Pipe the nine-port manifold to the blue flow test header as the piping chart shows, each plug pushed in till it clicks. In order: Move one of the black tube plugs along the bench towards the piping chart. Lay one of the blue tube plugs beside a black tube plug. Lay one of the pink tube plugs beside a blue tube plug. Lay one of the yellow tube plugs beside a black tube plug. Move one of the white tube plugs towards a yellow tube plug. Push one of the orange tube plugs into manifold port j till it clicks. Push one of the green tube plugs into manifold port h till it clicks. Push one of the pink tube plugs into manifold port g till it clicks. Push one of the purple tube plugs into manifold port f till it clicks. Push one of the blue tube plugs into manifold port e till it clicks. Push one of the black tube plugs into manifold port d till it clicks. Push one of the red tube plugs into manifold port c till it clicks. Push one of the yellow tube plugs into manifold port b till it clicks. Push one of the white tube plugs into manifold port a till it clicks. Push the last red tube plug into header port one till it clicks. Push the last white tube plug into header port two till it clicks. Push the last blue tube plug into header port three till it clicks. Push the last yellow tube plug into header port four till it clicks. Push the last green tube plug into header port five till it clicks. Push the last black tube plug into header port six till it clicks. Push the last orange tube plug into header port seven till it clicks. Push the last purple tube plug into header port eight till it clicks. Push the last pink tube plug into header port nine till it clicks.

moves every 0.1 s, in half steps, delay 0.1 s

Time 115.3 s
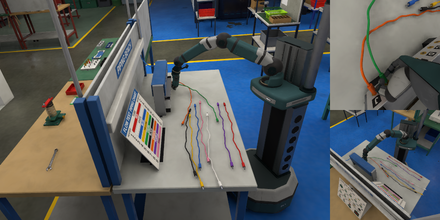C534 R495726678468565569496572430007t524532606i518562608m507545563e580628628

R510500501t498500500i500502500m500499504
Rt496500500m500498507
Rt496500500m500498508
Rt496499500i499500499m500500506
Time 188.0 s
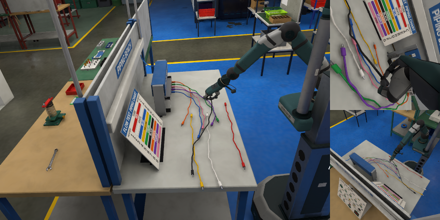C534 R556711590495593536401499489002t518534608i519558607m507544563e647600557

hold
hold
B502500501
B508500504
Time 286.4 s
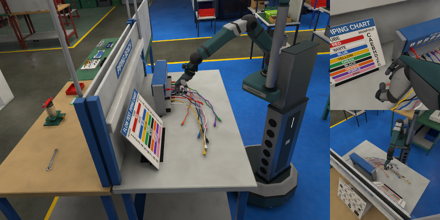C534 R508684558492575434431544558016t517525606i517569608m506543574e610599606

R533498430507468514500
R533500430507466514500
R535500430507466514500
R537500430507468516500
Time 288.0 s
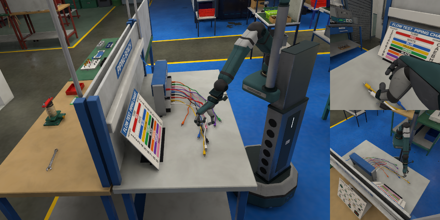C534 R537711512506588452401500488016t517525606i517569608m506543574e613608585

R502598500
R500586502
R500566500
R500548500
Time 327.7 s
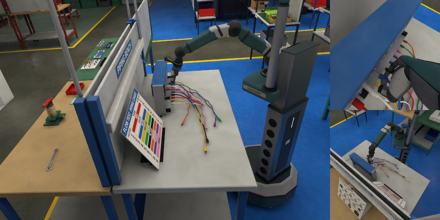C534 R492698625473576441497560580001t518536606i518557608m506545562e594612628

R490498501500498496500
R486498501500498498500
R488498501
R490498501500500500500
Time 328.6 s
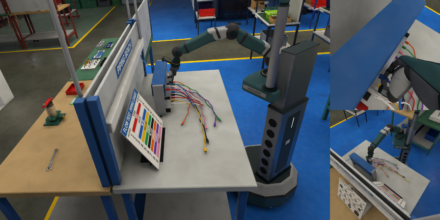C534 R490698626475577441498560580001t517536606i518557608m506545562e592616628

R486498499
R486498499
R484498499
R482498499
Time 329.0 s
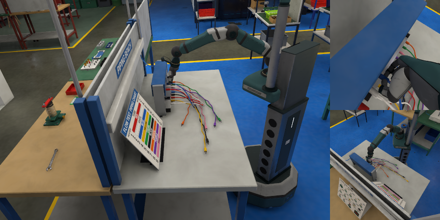C534 R489698626475577441498560580001t516536606i518558608m506545562e591617628

R480498499
R482498499
R484496499
hold
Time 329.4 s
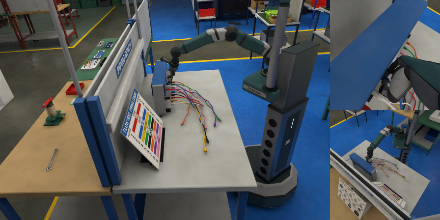C534 R488698626475577441498560580001t515536606i518558608m506545562e590619628

hold
hold
R490498499t503510495i502489494
R494494502t500499500i500499500
R499482510500500500500t500498500i500502500
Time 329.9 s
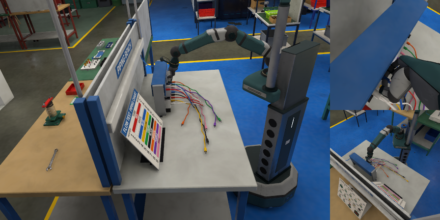C534 R487698626475577441498560580001t515536606i518558609m506545562e590618628

R509464521500502500500t500496500i500504499
R527438524t500491500i499511499m500499503
R539426513t501492500i499509499m500499506
R528444470502488504500
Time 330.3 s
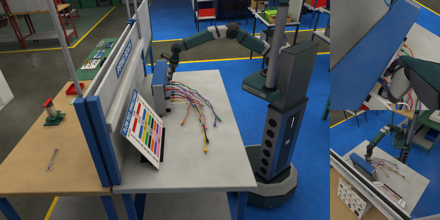C534 R490689629474577442499560580012t515529606i518566608m506545564e596611630

R509472426503472508500t502498501m500500506
R498492404505464512500m500500505
R497500400505464512500m500499505
R501500400505466512500
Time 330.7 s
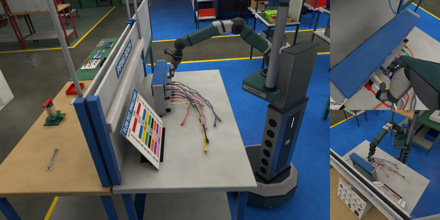C534 R493683614480577440479557580016t517525607i517569607m506544572e599607623

R503500398505466512500
R507500396505466512500
R511498396505466514500
R515498397505466514500
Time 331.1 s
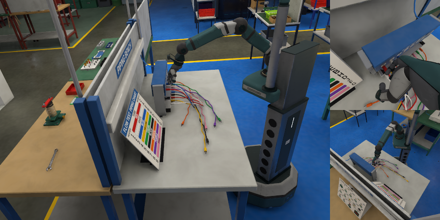C534 R494684594489578439455551573016t517525607i517569607m506543574e601605616

R517498397505466514500
R523500397505466514500
R529500398505466514500
R535500396505466514500
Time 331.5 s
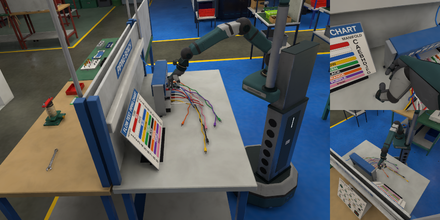C534 R498684573496580440433543561016t517525607i517569607m506543574e604604609

R537498398505466514500
R537500398505466514500
R537500398505466514500
R537500398503466516500
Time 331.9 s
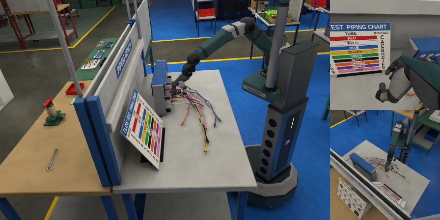C534 R506684552502582443416533543016t517525607i517569607m506543574e608602602

R535498400503468516500
R541498400503468516500
R549500401503466516500
R554502403503466518500
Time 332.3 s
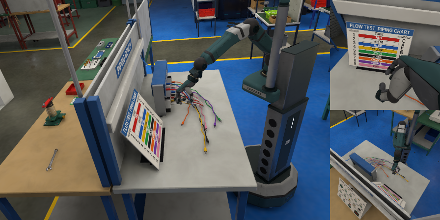C534 R513684532506584446405521523016t517525607i517569607m506543574e611603595

R558506406503468518500
R560520408503468516500
R560536414503470516500
R555556425501474514500
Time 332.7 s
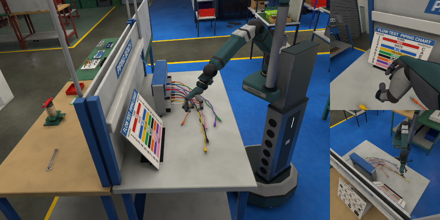C534 R525687513508587450400509500016t517525607i517569607m506543574e614603589

R548574439501478512500
R535592456501484508500
R522602473500490506500
R513610489
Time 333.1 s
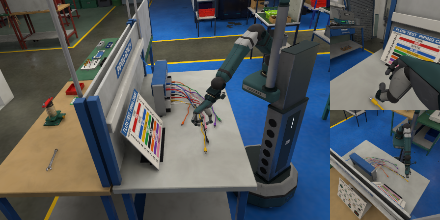C534 R533703502508588453401501485016t517525607i517569607m506543574e612611581

R506608496
R502596498
R500580500
R500560502
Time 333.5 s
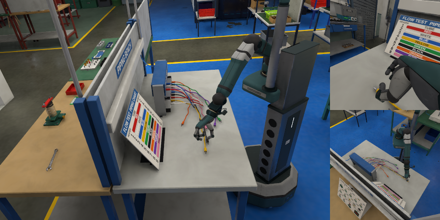C534 R535725501508588453401500484016t517525607i517569607m506543574e607622576

R500542502
R500522502
hold
hold
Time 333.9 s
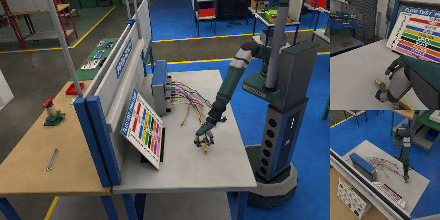C534 R535732501507588452401500484016t517525607i517569607m506543574e605625575

hold
R502512502t500504499i500496500
R504524504t501505498i501496499
R506532504t500503500i500497500
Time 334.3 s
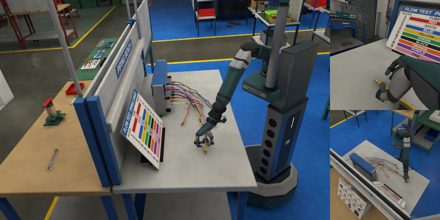C534 R535735501507588452401500484012t517528606i517566607m506543574e604627574

R504532504t501504498i501496498m500500499
R502526502t500500501i500500501m500500501
R500520502t500502499i500496499m500500499
R500512500t500498501i500501501m500500501
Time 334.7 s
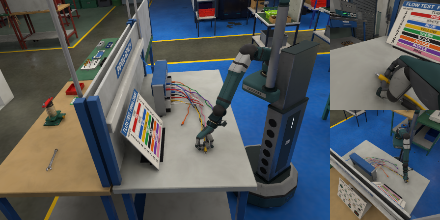C534 R535741502507588452401500485008t517530606i518564607m506543574e603630573

R500508500i500501501
hold
Rt500498501
hold
Ri499502500
Rt500503501i500496501
Rt500504501
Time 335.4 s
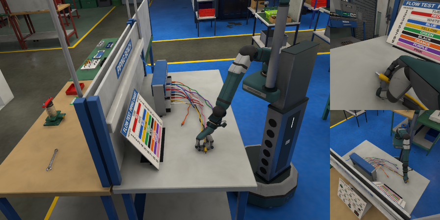C534 R535741502507588452401500485009t518530606i518564607m506543574e603631573

hold
Rt500503500i501495500
Rt499501500i500495500
Rt499499499i500498499
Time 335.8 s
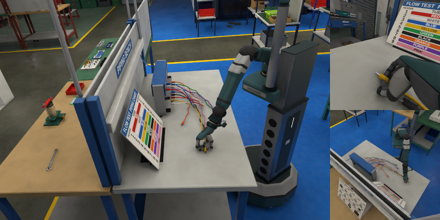C534 R535741502507588452401499485003t518533607i518559608m506543574e603631573

Rt500502498i501497498m500500498
Rt500505497i501495497m500500497
Rt500506497i501495497m500500497
R502502500t500507497i501493497m500500497
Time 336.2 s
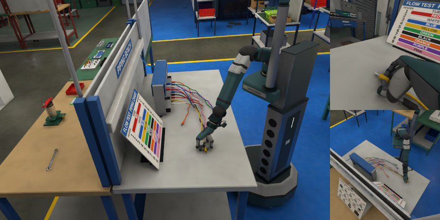C534 R535741502507588452401500485002t518534605i519558607m506543572e603631573

Rt501506498m500500497
Rm500500497
Rm500500497
Rm500500497
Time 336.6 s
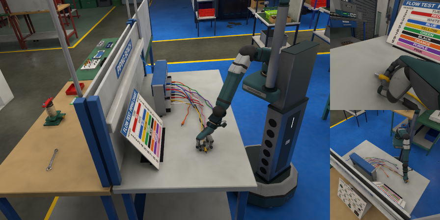C534 R535741502507588452401500485002t518534606i519558607m506543568e603631573

hold
R502498500t501508497i501492496m500500497
R502480500t502514493i503486492m500501498
R500454500t502516491i503484490
R500424500t502512494i503488493m500501498
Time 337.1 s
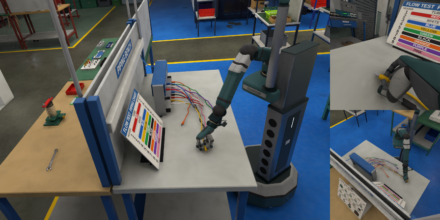C534 R535737502507588452401500485001t518535605i518557607m506544564e604628574

R500404500t501507497i502492496
R500392500t501508496i501491495
R500390500
R500390504500502498500t502511495i502489494
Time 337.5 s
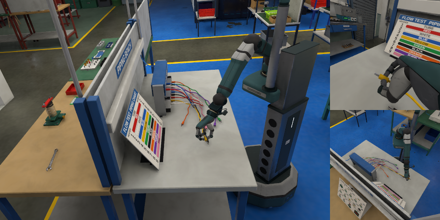C534 R535716502507588452401500485002t518535605i518557608m506545563e610615579

R495390510500504498500t501510495i502490494m500501500
R484394523498508496500t502509496i502491495
R473404538498514494500t501507497i501492496
R462420558497520490500i502492496
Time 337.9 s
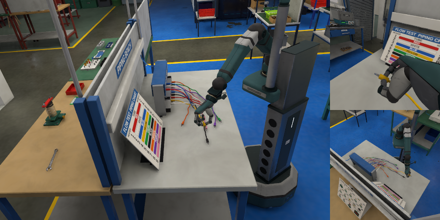C534 R532694506507587451400502491002t518534606i518557608m506545563e615604586

R453438573497526488500t501509496i502491495
R448460587497530486500t502508496
R448478595495532486500i501492495
R449492601495532486500
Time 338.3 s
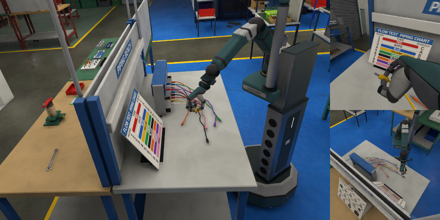C534 R522684523505584446401512511002t518534606i519557608m506545563e615600594

R453500603495534486500t501508497
R457502605495534486500t501509496i502491495
R459502606495534486500t501511495i502489494
R463502608495534486500t501510495i502490494
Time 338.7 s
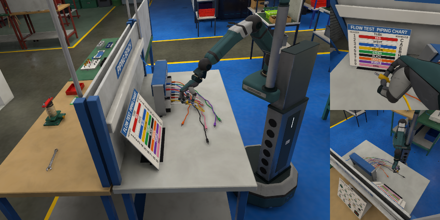C534 R513684544500582442409524533002t518534606i518557608m506546563e613599602

R467502608493534488500t501508496i502492495
R475502609493534488500t501508497
R483500609493534488500
R489502610493534488500
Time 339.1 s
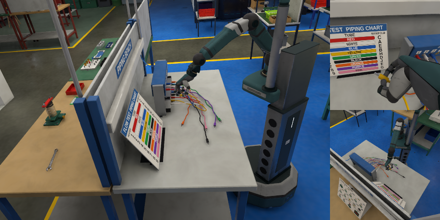C534 R507685565492579439422534553002t518534606i519557608m506546563e612597609

R491502610493534488500t501510495i501490494
R491502608493534488500t502512494i502488493
R491502608493534488500t502514493i502487492
R491502606493534489500t502516492i503485490
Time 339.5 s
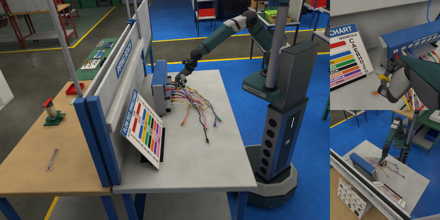C534 R505685587483576437441543568002t518535606i520557608m506546563e612596616

R493502606493536489500t502513493i501486491
R499502606493536489500t502511495i501488493
R505502605493536489500t502509496i500490494
R507502605493534489500t502508496
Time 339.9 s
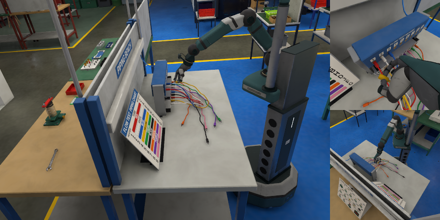C534 R504685608473574439464551578002t518535606i520557608m506546563e612595622

R507502603493534489500i500491494
R505508603493534491500i502491495
R502520596493534491500
R493540574494526494500
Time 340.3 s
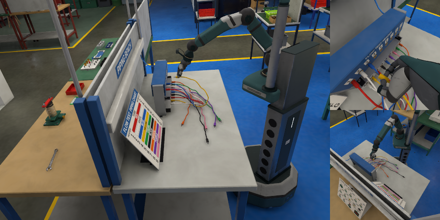C534 R505687629463573443488557581002t519534606i519557608m506546563e611596629

R483554547496516496500
R478550525
R483538511t501508497i501492495
R490520503
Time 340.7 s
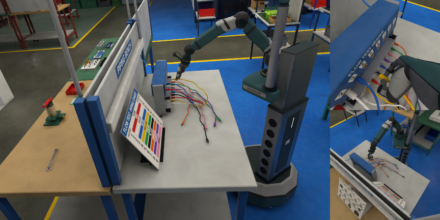C534 R501697635460573444495559581002t519534606i518557608m506546563e605602631

hold
R500500502
hold
hold
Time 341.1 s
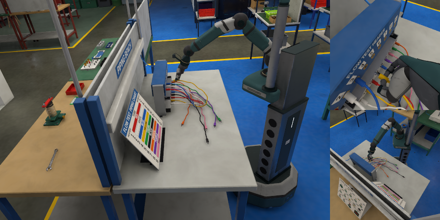C534 R501698635460573444495559581002t519534606i518557608m506546563e604602631

hold
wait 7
R482500501
R464502502500498498500
R462502502
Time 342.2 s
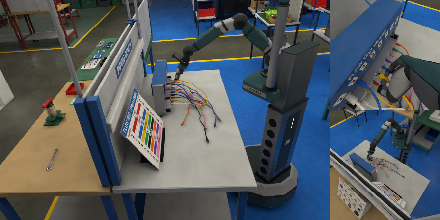C534 R497698635461573444495559581002t519534606i518557607m506546563e601605632

R472500500t501510495i502490494
R486498501t502512494i503488493
Rt502514493i503487492
Rt501510495i502490494m500500499
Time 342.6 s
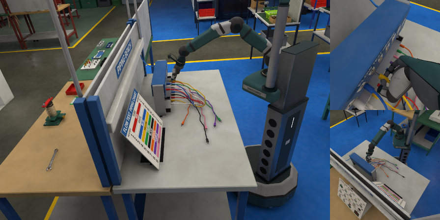C534 R493698635461573444495559581002t519534606i518557607m506546563e599608632

Rt501507497i502492495
hold
Rm500500501
hold
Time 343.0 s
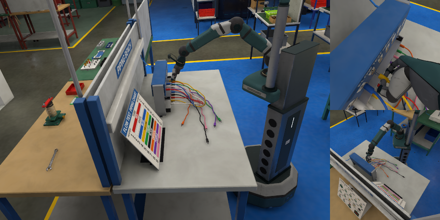C534 R493698635461573444495559581002t519534606i519557608m506545562e599608632

hold
R498500500
R494500500
R490500501
R490498501500498498500
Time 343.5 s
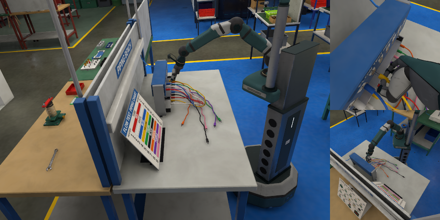C534 R492698635461573444495559581002t519534606i519557608m506546563e598609632

R488498501t501509496
R484498501502498500500t502511495i502489493
R484500501t502513494i502487492
R488498501t503515493i501485490
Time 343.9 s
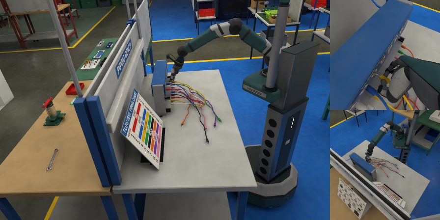C534 R491699636463574444494559581002t518534606i523558608m506546563e596610632

R492496499t504517491i500483488
Rt505518489i503482487
Rt505518490i504483488
hold
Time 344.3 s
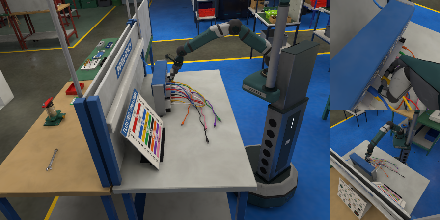C534 R490698636462574444494559581002t517535605i518557607m506546563e596611632

R498500500
R502500500500500500500
R506500500
R510500501
